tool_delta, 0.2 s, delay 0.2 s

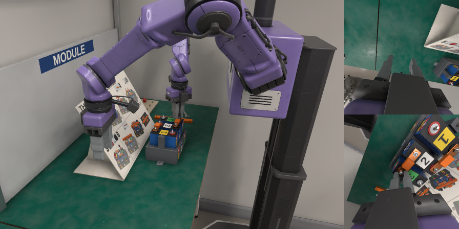R 38 501 1025, -1 100 0, -86 0 -52, 13. L -177 422 640, 0 100 0, 18 0 98, 46. Base. Camera 1435, 1 44 90, 100 -3 0

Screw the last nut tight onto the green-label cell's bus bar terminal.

R499502500500500481500 L500500500500500500500 B500500500
